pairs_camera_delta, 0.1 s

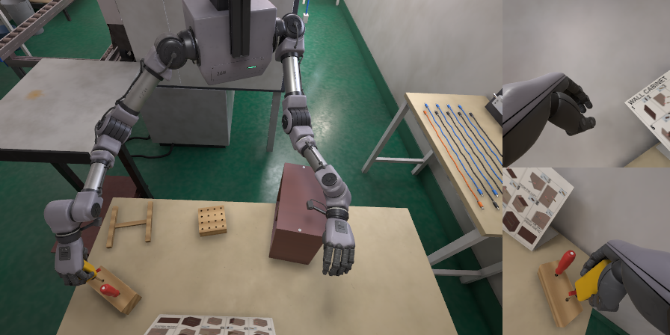R -528 335 831, 1 63 78, 7 78 -62, 29, tips -11 23 119, 22 61 123, 5 73 125, -14 82 122, -32 66 109. L 213 282 712, -17 98 9, 11 -7 99, 16, tips 15 -31 124, 22 -62 125, 5 -62 125, -12 -63 122, -32 -64 110. Base. Camera 1855, 3 -61 -79

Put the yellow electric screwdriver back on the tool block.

R: position x=+0 y=+3 z=+2 rotation rx=-0.1 ry=-0.1 rz=+0.1 grip=-15 thumb thumb_x=+23 thumb_y=+52 thumb_z=-22 index index_x=-2 index_y=-25 index_z=-13 middle middle_x=+0 middle_y=-21 middle_z=-8 ring ring_x=+3 ring_y=-10 ring_z=-1 little little_x=+0 little_y=+0 little_z=+0 | L: position x=+0 y=+0 z=+0 rotation rx=+0.0 ry=+0.1 rz=-0.1 grip=+1 thumb thumb_x=+0 thumb_y=+1 thumb_z=+1 index index_x=+0 index_y=+0 index_z=+1 middle middle_x=+0 middle_y=+0 middle_z=+0 ring ring_x=+0 ring_y=+0 ring_z=+0 little little_x=+0 little_y=+0 little_z=+0 | base forward=+0 left=+0 turn_left=+0.0
